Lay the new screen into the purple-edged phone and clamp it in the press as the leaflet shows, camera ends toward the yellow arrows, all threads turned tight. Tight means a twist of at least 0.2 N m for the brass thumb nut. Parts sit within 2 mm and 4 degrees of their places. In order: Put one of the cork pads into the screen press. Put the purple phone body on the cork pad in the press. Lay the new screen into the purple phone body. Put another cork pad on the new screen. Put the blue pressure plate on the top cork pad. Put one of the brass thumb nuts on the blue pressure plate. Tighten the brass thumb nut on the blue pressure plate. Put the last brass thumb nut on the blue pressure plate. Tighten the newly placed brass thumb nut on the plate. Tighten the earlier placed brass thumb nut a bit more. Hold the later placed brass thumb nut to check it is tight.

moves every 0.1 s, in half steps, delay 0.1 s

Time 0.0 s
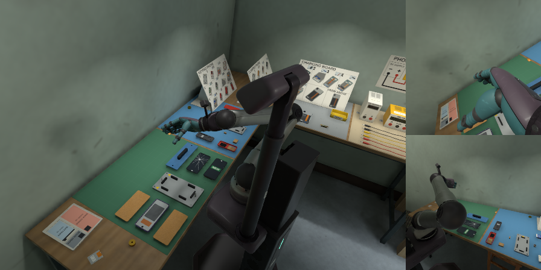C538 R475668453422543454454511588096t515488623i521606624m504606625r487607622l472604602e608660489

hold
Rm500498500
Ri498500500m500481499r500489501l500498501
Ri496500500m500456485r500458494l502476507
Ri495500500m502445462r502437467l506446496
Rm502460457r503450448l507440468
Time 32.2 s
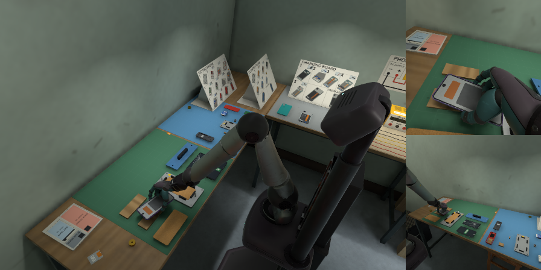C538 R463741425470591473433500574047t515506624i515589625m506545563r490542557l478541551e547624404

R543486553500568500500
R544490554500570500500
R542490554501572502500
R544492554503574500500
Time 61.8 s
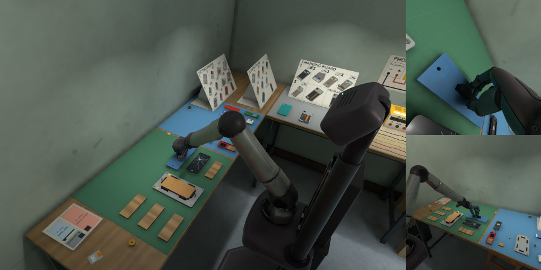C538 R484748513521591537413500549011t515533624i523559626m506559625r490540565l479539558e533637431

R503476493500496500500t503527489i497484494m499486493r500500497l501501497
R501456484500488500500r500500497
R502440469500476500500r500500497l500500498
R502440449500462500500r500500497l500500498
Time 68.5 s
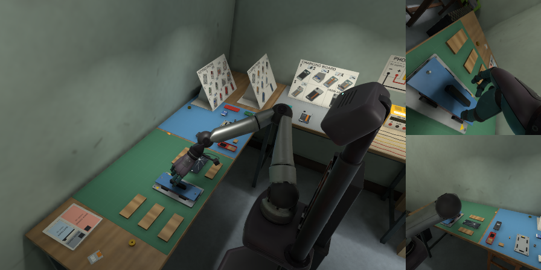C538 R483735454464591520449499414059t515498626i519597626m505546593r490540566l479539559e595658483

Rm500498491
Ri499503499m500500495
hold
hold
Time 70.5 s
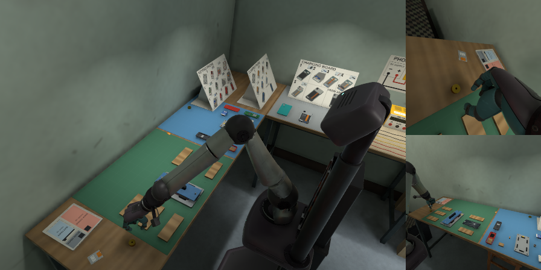C538 R443741387500600502400500491012t516527623i516566624m506543572r490540564l478539558e535631410

R484522467i499509502
hold
hold
hold
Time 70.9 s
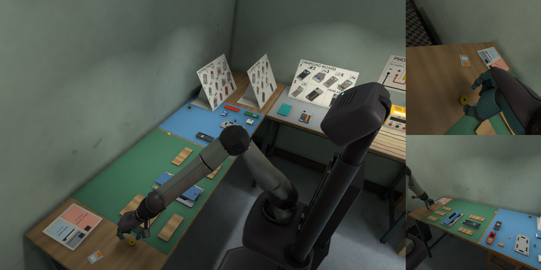C538 R441744383500600500400500497024t515520624i515575626m506543574r490540566l478539560e532633404

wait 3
R502498503
hold
R502496503
hold
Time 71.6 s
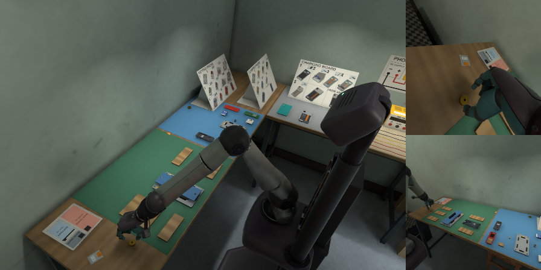C538 R441744383500600500400500497025t515519624i515575626m506543574r490540566l478539560e532633404

hold
hold
R504520502500484500500
R507540503500470500500
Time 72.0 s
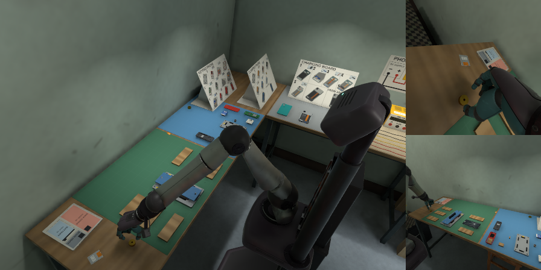C538 R441744383500600500400500495025t515519624i515575626m506543574r490540566l478539560e532633405

R507552503500472500500
R504548502500482500500
R504530499
hold
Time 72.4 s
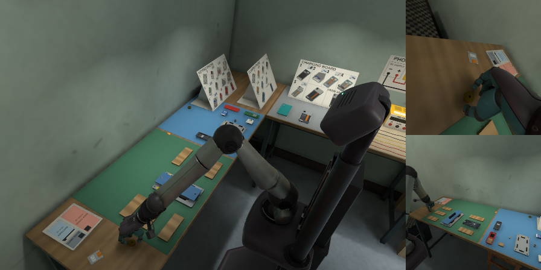C538 R441752383500600500402500482025t515519624i515575626m506543574r490540566l478539560e527638410

R503504500
hold
hold
hold
Rt500507500i500493500
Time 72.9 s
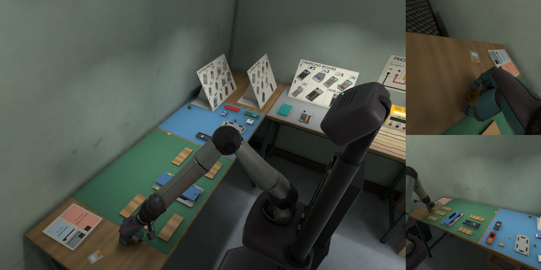C538 R441753383500600500402500482025t515519624i515575626m506543574r490540566l478539560e527638410

hold
Rt500506500i500493500
Rt500505500i500493500
Rt500504500i500493500
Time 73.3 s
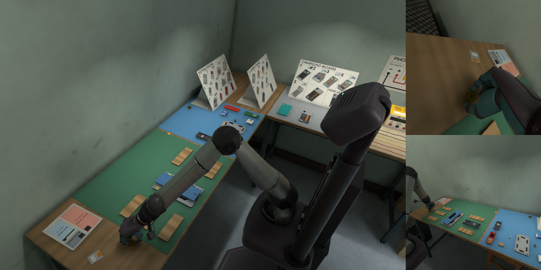C538 R441753383500600500402500482014t515526625i515568626m506543574r490540566l478539560e527638410

Rt500504500i501492500
Rt500504499i501494498
Rt501511497i502488496m500500498r500500498l501500498
Rt501517494i502483493m500500497r500500497
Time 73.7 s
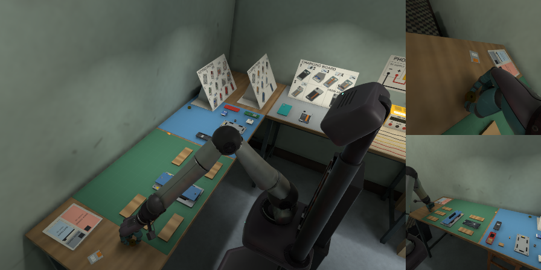C538 R441753383500600500402500482011t515527625i516563626m506543574r490540566l479539559e527638410

Rt501519494i502483494m500500497l501501497
R504484502500494500500t501519494i502482494m500500497r500500497
R505462504500486500500i503483494m500500497r500500497l501500497
R509444509500474500500m500500497r500500497l500500498
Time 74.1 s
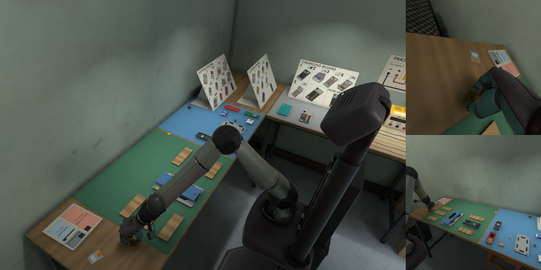C538 R441751383500600500402500479010t515528624i515563626m506543570r490540562l479540556e528638413

R512434513500458500500
R514436519500444500500i503482494m500500497r500500497l500500498
R515442521498430501500
R516450525497418500500m500500497r500501497l500501498
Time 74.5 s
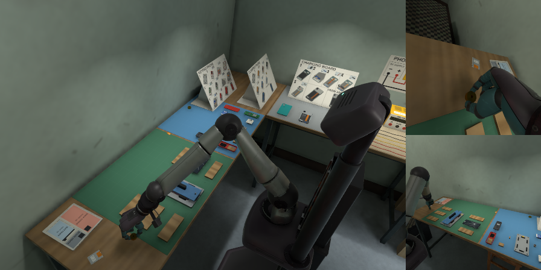C538 R443743385501600501409501458010t515528624i516563626m506544567r491540559l479540554e530639430

R518458529496408501500
R521468532496400501500m500501497l500501499
R523480535496394501500t502518495r499501499l500501499
R525488534497392500500
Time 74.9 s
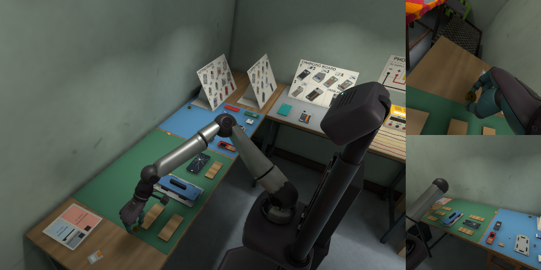C538 R446736390500600501448501414010t515528624i516563626m506544563r490541557l478541552e530662460

R526492533497392500500e461608518
R527490530497392500500m500501500r500502499e454586491
R527486530499392498500e448566469
R526482528499392498500
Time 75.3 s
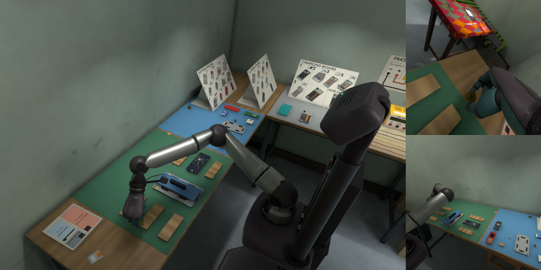C538 R450735396499600500506500400011t516528624i515563626m506545563r490543556l478541551e524677461

R526478528499392498500
R522480524500410497500
R515486514500444497500
hold
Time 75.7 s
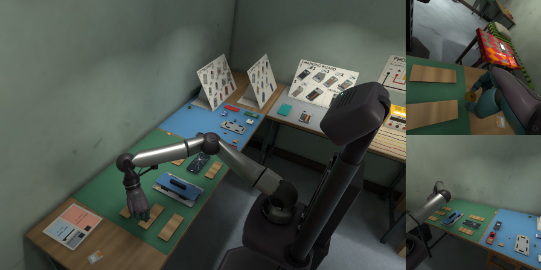C538 R453732400499600499555500416011t516528624i515563626m506545563r490543556l478541551e517680453

hold
hold
R504498499500498500500
hold
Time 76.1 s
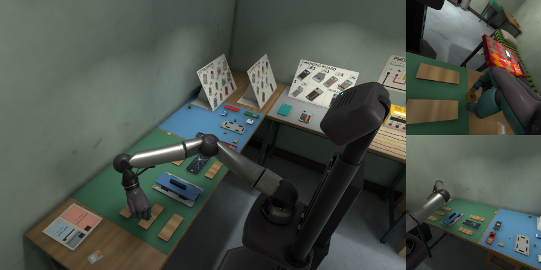C538 R453732400500600500558500418011t516528624i515563626m506545563r490543556l478541551e516680452

hold
R503498500
B502495501
B506485503
B510474505
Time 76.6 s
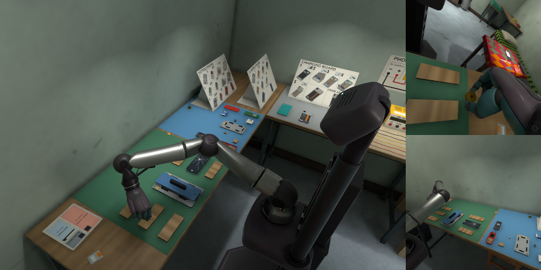C538 R453731400500600500558500419011t516528624i515563626m506545563r490543556l478541551e516680453

B514465506
B518457508
B521450510
B523444511
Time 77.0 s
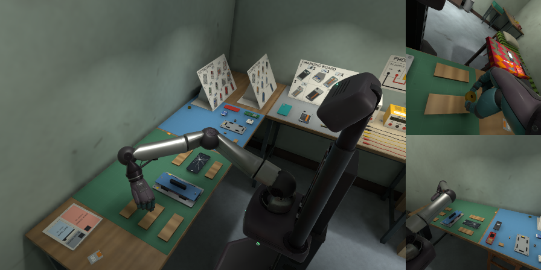C538 R456731415500600499560500420011t516528624i515563626m506545563r490543556l478541551e518680472

B524441511
B525440511
B525440511
B525441511
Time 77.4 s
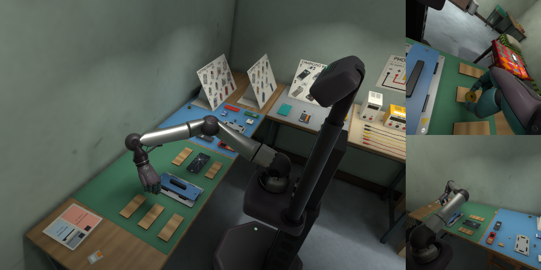C538 R459731438500600499563500422011t516528624i515563626m506545563r490543556l478541551e519680497

B523445511
B520451510
B517459508
B514467506
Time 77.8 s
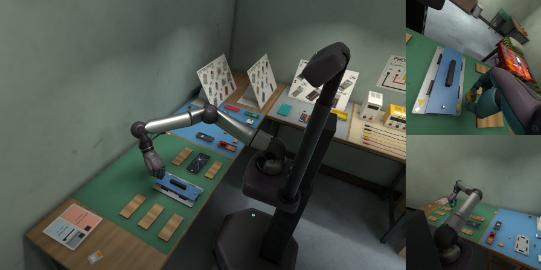C538 R461732457500600499565499424011t516528624i515563626m506545563r490543556l478541551e519680514

B510476504
B505486503
hold
hold
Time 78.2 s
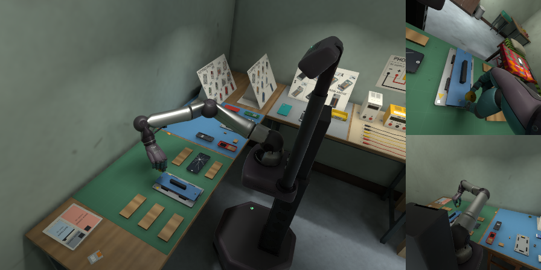C538 R461731467500600499566499425011t516528624i515563626m506545563r490543556l478541551e519680525

hold
hold
hold
hold
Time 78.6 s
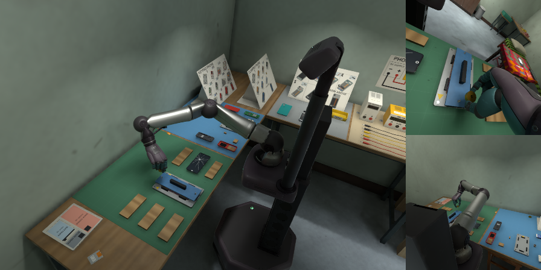C538 R461732466500600499566500425011t516528624i515563626m506545563r490543556l478541551e519680524

hold
R504534502
R504564507
R504564507
R503536505501502502500
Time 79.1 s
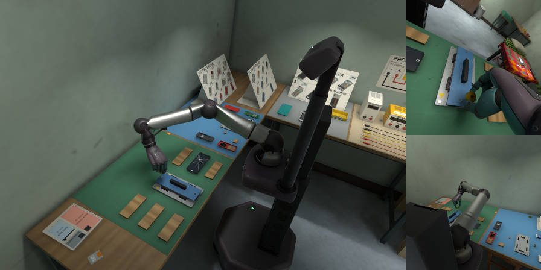C538 R462738466500600500566499425011t516528624i515563626m506545563r490543556l478541551e518684526

R504512502
R503502501
hold
hold
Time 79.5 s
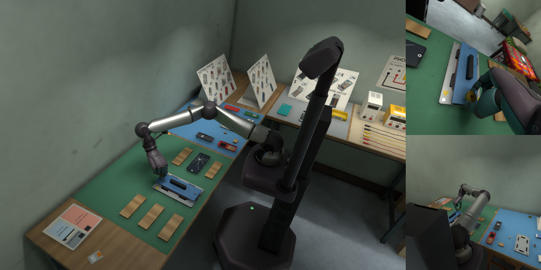C538 R462741467500600500565500424011t516528624i515563626m506545563r490543556l478541551e519684526

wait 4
R503498498
R503502498
R503506498
R504510500
R503512501
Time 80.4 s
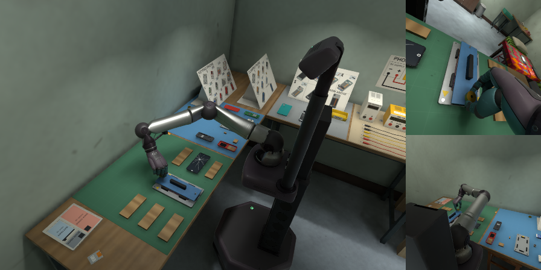C538 R462742466500600500565500424011t516528624i515563626m506545563r490543556l478541551e518684526

R503512501
hold
R503504501
hold
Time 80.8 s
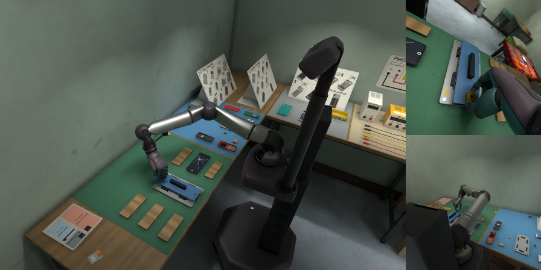C538 R462744466500600500565500424011t516528624i516563626m506545563r490543556l478541551e518685526

hold
R503498501500544500500e523496540
R503498501500590500500
R503498501500626500500
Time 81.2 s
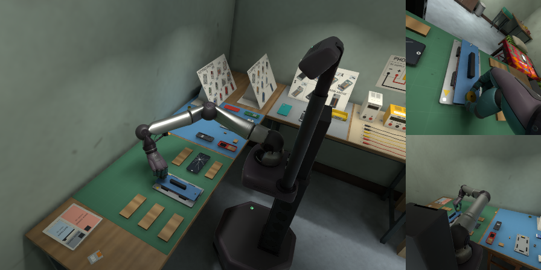C538 R462744466500600501556501417011t516528624i516563626m506545563r490543556l478541551e521684531

R503498501498638501500e588436592
R503498501498642501500
R505498501497640502500
R505498501497626502500
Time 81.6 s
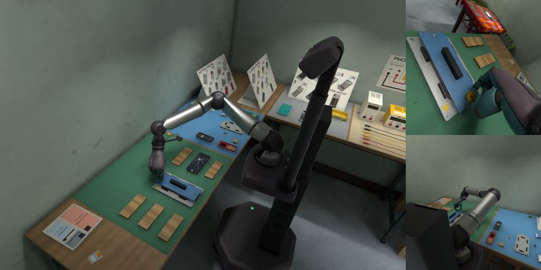C538 R461744466500600502493502400011t515528624i516563626m506545563r490543556l478541551e532675542

R505498501497610502500
R504498500497590502500
R504498500498574501500
R505498501499560503500
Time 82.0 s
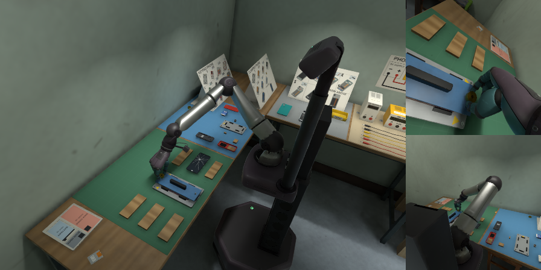C538 R462744466501600500429500429011t513529624i516563626m506545563r490543556l478541551e542647531

R505498501501552502500
R505498501501546502500t505518494
R503498501500544500500
R503498501500542500500
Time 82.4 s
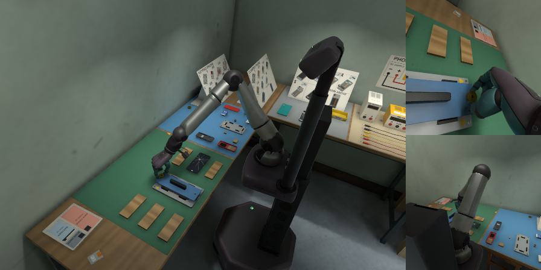C538 R462744466500600500413500450010t513529624i515564626m506545563r490543556l478541551e544637518

R503498501500540500500
R504498500503540501500
R504498500503540501500
R504498500503542501500t505517495
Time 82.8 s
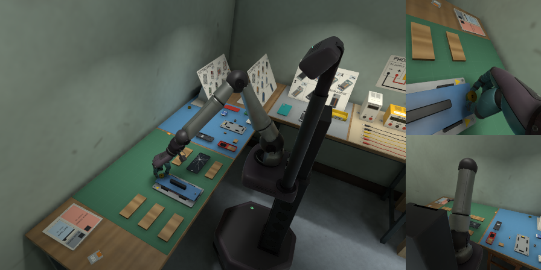C538 R462744466500600499404500472010t514530624i515564626m506545563r490543556l478541551e545629499

R504498500500544500500
R504498500500546500500
R504498500502548499500
R504498500502554499500e520512382
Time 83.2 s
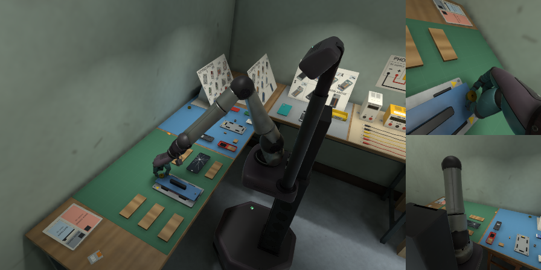C538 R462744466500600499400500500010t515530624i515564626m506545563r490543556l478541551e549627475

R504498500502560499500
R504498500503570501500
R503496498503580501500
R503496498503592501500
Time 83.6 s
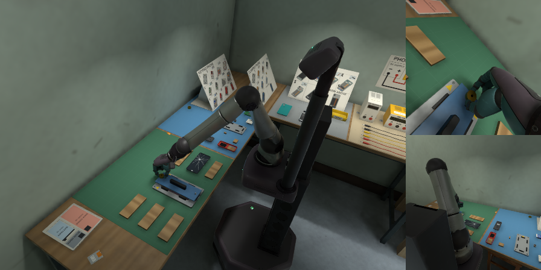C538 R462744467500600499406501534010t517530624i515564626m506545563r490543556l478541551e552631456

R503496498503602501500
R503496498502608499500t501516495
R503496498502612499500e470564436
R503498498500614500500
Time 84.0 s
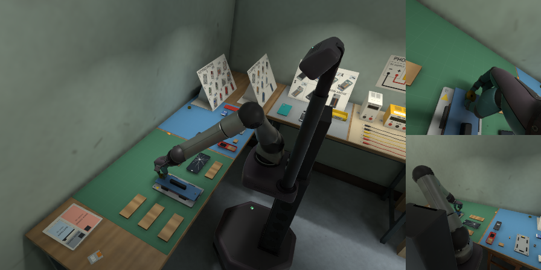C538 R462744467500600500440500580010t517530624i515564626m506545563r490543556l478541551e551640442

R503498498500616500500
R503498498500622500500
R503496498500620500500
R503498498501588497500
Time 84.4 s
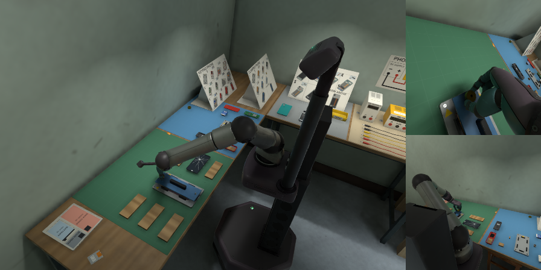C538 R462744467499600500503500600010t517529624i515564626m506545563r490543556l478541551e541652437

R503498498499548498500t500517495
R503496498499518498500
hold
hold
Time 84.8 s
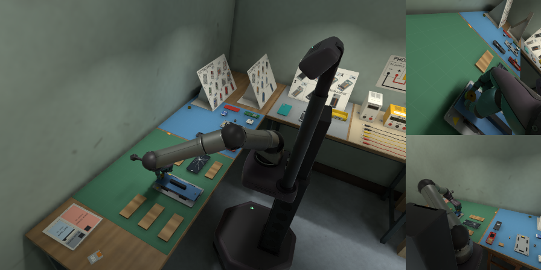C538 R462744467500600500532500595010t517530624i515564626m506545563r490543556l478541551e537656438

hold
R503498501
hold
Rt499516495
hold
Rt499510498i501488497
Rt500502500i500498500
R503498498500496500500t500498500i500502500
R503498498t500496500i500504500
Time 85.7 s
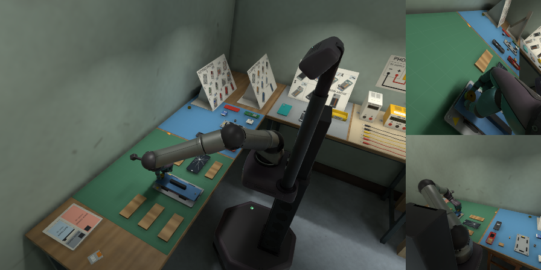C538 R462744467500600500533500594012t517529625i515565626m506545563r490543556l478541551e536656438

R503498498500480500500t499494499i500507499m500500502r500499501l500499501
R501498502498442501500t499495500i500506499m500501504r500499502l500499504
R501498502498406501500t499498500i500503499m500498507r500498506l500499503
R503498501500386500500i500499500m500498507r500499504l501499506
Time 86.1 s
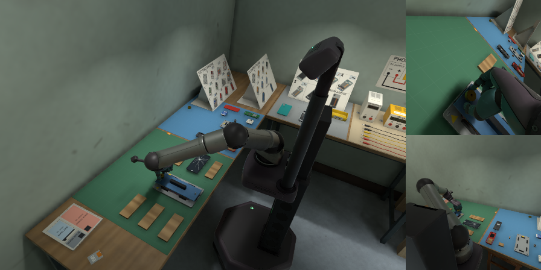C538 R462744466500600499508500600021t516523624i515572625m506545567r490542559l478540554e541651438

R504498500501382502500t499500500i500499500m500498506r500499507l501499504
R504498500501384502500i500499500m500500502r500499505l501499504
R504498500501384502500m500500502r500499503
R504498500501384502500m500500502r500500501
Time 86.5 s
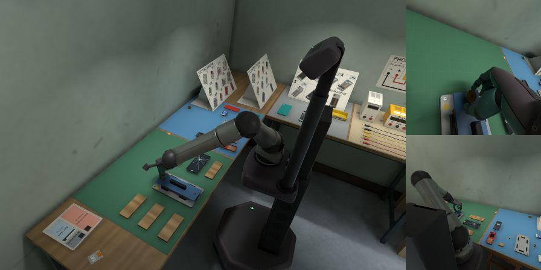C538 R462744466500600500445500583019t516523624i515571625m506543572r490540565l479539559e551640442

R503498498501386502500r500500501
R504498500500394500500
R504498500500404500500
R503496501498416501500
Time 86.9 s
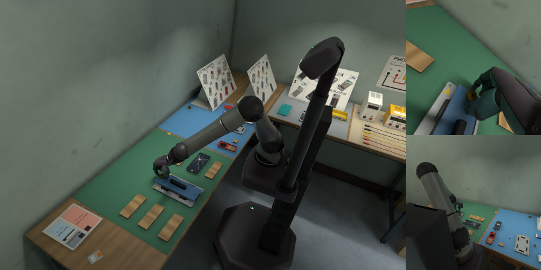C538 R462744466501600500407501537019t516523624i515571625m506543574r490540566l479539559e552631456

R502496499499428503500
R500494500499438503500
R503496501499446503500
R501496502498452501500
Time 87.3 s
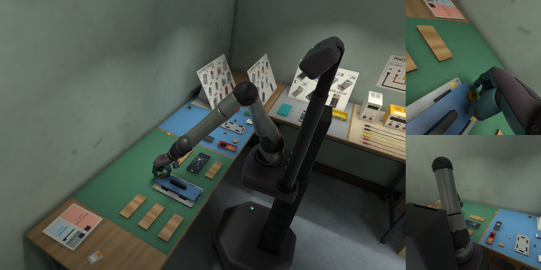C538 R462744466501600501400501500019t516523624i515571625m506543574r490540566l479539559e548627476

R501496502498454501500
R501496502498458501500
R501496502498460501500
R503496501498462501500
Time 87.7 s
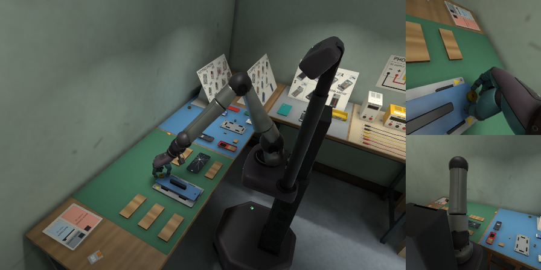C538 R462744466500600501403500478019t516523624i515571625m506543574r490540566l479539559e546628490

R503496501498462501500
R503496501498460501500
R501496502498460501500
R501496502498458501500
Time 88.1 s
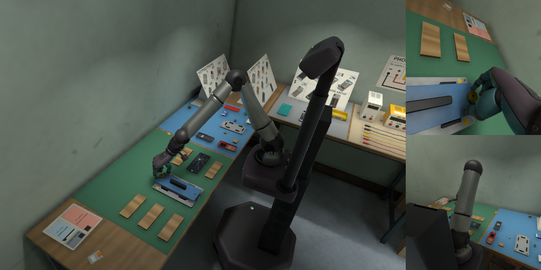C538 R462744466500600501411500454019t516523624i515571625m506543574r490540566l479539559e544635514

R501498502498454501500
R501498502500450500500
R501498502499444498500
R501496502499432498500e479628607
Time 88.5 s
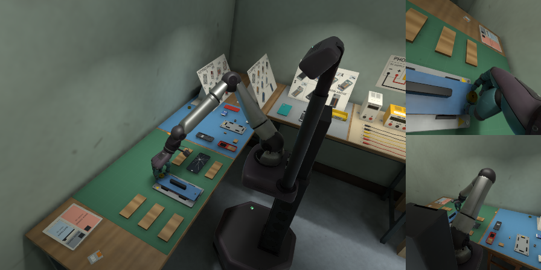C538 R462744466500600501427501431019t516523624i515571625m506543574r490540566l479539559e542648532

R501496502497416499500
R501496502498394501500
R501498502498392501500
R503498501498422501500
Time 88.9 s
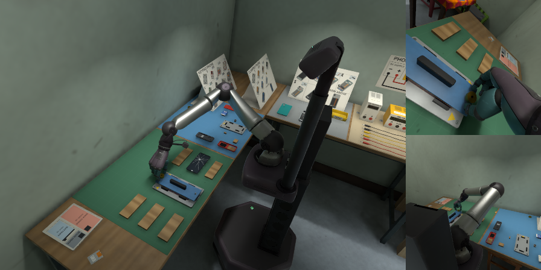C538 R462744466500600501465501406019t516523624i515571625m506543574r490540566l479539559e538665543

hold
hold
hold
hold
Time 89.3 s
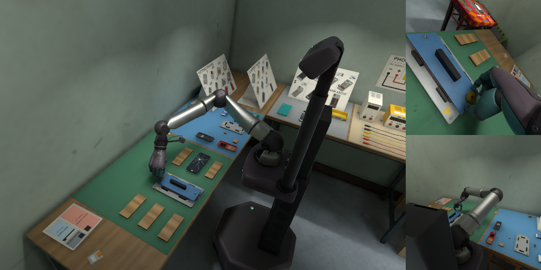C538 R462744466500600500490500401019t516523624i515571625m506543574r490540566l479539559e533676543

hold
Re497526506
Re497550515
Re495574519
Re493582516
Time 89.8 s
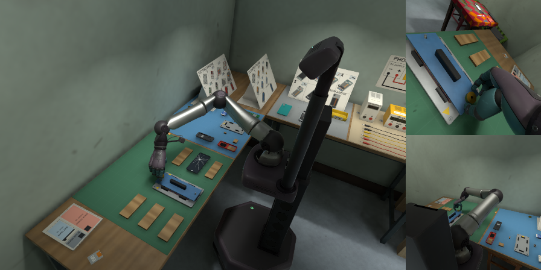C538 R462744466500600500490500401019t516523624i515571625m506543574r490540566l479539559e533679544

Re493586511
Re495576507
hold
hold
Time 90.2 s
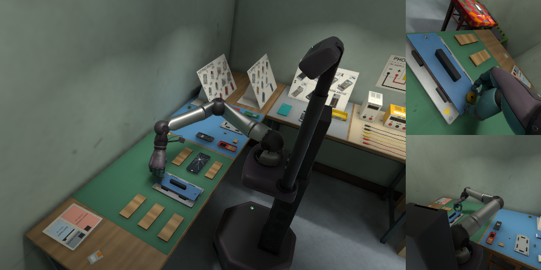C538 R462744466500600500490500401019t516523624i515571625m506543574r490540566l479539559e532695547

hold
hold
hold
R501500502t500504500i500496500
R501500502500502500500
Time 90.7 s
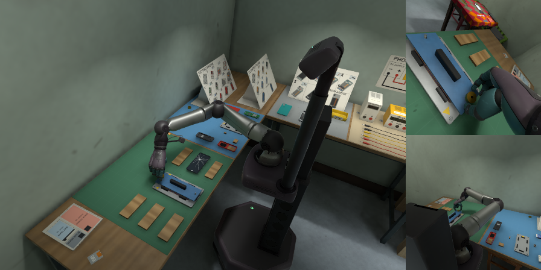C538 R462744466500600500490500401018t516524624i515570625m506543574r490540566l479539559e532695547

Rt500504500i500496500
R501500502500510500500t500504500i500496500
R501498502500542500500i500496500e524478521
R501498502500580500500t500499500i500496500
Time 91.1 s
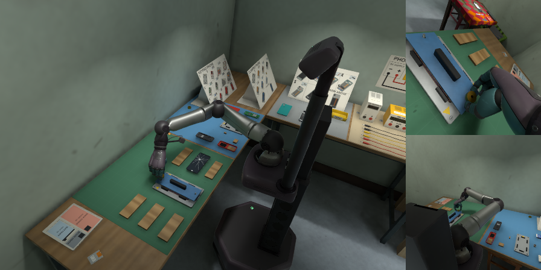C538 R461744467500600500482500402012t516528624i515566625m506543574r490540566l479539559e533694548

R503498501500600500500t500501500i500499500e546414527
R503498501498604501500t501508498i501493498m500500499r500500499l500500499
R503498501498596501500t501514497i502487496m500500497r500500497l500500497
R503498501498590501500t501517495i502483494l501500497e520368463
